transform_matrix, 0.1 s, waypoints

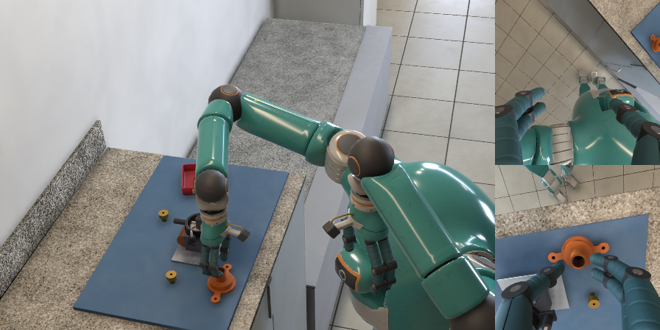R 391 -222 1003, 1 0 -100, 72 69 1, 35, tips 0 -27 146, 12 25 147, -12 25 146. L 248 177 1300, 1 0 -100, 0 -100 0, 92, tips 0 55 145, 12 -54 147, -12 -54 147. Base. Camera 763 991 2288, -28 -73 -62, -91 40 -6
right matrix: -0.694 0.720 0.009 0.391 0.720 0.694 -0.001 -0.222 -0.007 0.006 -1.000 1.003; gripper: 0.035; thumb: 0.000 -0.027 0.146; index: 0.012 0.025 0.147; middle: -0.012 0.025 0.146
left matrix: 1.000 -0.001 0.009 0.248 -0.001 -1.000 0.000 0.177 0.009 0.000 -1.000 1.300; gripper: 0.092; thumb: 0.000 0.055 0.145; index: 0.012 -0.054 0.147; middle: -0.012 -0.054 0.147
base: 0.000 0.000 0.000

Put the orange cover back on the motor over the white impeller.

right matrix: -0.673 0.740 0.007 0.392 0.740 0.673 0.002 -0.221 -0.003 0.007 -1.000 0.995; gripper: 0.034
left matrix: 1.000 -0.001 0.008 0.248 -0.001 -1.000 0.000 0.177 0.008 0.000 -1.000 1.300; gripper: 0.093
